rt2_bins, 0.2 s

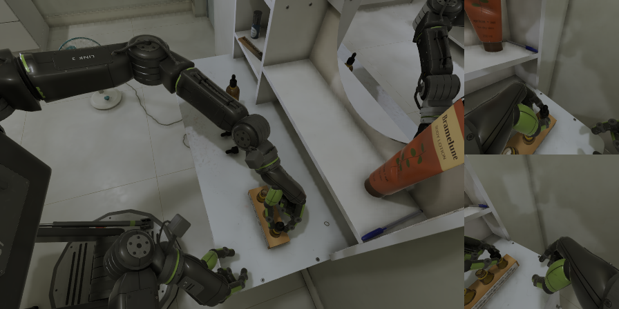R 468 -119 56, 65 29 -70, 41 -91 0, 17, tips 15 24 124, 15 69 125, 6 43 74, -10 40 66, -22 39 60. L 579 -62 74, -25 -62 -74, -92 40 -2, 8, tips 16 -30 124, 16 -62 125, 7 -45 63, -10 -43 56, -22 -42 50. Base. Camera 428 -161 594, 13 50 -86, 98 -19 4

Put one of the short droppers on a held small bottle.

0 128 128 128 128 128 128 209 128 128 128 128 128 128 128 128 128 128 128 128 128 128 128 128 128 128 128 128 128 255 128 131 129 128 126 129 128 128 128 128 128 128 128 128 128 128 128 128
